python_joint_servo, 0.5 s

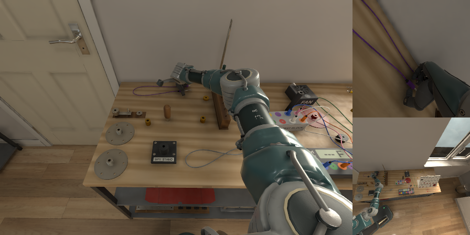R joints 77 39 -102 45 59 -45 42, 715 -432 2, -9 -25 -97, 94 -33 0, 16, tips 17 25 106, 17 68 108, 6 44 74, -10 40 66, -21 39 60. Torso joints 638. Base. Camera 122 -44 596, 56 -33 -76, -51 -86 0
arm.servo_j([1.346, 0.689, -1.788, 0.783, 1.027, -0.777, 0.729])
arm.gripper.move(0.016)
arm.move_thumb(0.017, 0.025, 0.106)
arm.move_index(0.017, 0.068, 0.108)
arm.move_middle(0.006, 0.044, 0.074)
arm.move_ring(-0.010, 0.040, 0.066)
arm.move_little(-0.021, 0.039, 0.060)
torso.move(0.638)
base.move(0.000, 0.000, 0.000)

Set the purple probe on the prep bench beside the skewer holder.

arm.servo_j([1.333, 0.684, -1.784, 0.772, 1.014, -0.764, 0.738])
arm.move_thumb(0.017, 0.025, 0.107)
arm.move_index(0.018, 0.068, 0.108)
arm.move_ring(-0.010, 0.040, 0.067)
